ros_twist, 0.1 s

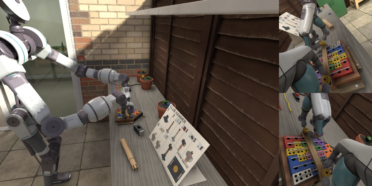R 714 -88 830, 1 -1 -100, 77 64 0, 16, tips 23 33 133, 26 83 135, 9 55 80. L 719 88 829, -1 1 -100, -19 98 2, 15, tips 25 -32 133, 26 -82 136, 9 -54 82. Base. Camera 570 -1225 1571, 19 89 -42, 98 -20 2

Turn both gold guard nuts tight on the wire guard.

right_twist: {linear: {x: 0.001, y: 0.001, z: 0.004}, angular: {x: 0.00, y: 0.01, z: 1.72}}
right_gripper: {position: 0.015}
right_thumb: {thumb_x: 0.008, thumb_y: 0.010, thumb_z: -0.001}
right_index: {index_x: 0.000, index_y: 0.000, index_z: 0.000}
right_middle: {middle_x: 0.000, middle_y: -0.002, middle_z: 0.027}
left_twist: {linear: {x: -0.001, y: 0.003, z: 0.003}, angular: {x: -0.01, y: -0.02, z: 1.71}}
left_gripper: {position: 0.014}
left_thumb: {thumb_x: 0.000, thumb_y: 0.000, thumb_z: 0.000}
left_index: {index_x: 0.000, index_y: 0.000, index_z: 0.000}
left_middle: {middle_x: 0.000, middle_y: 0.001, middle_z: 0.025}
cmd_vel: {linear: {x: 0.000, y: 0.000}, angular: {z: 0.00}}
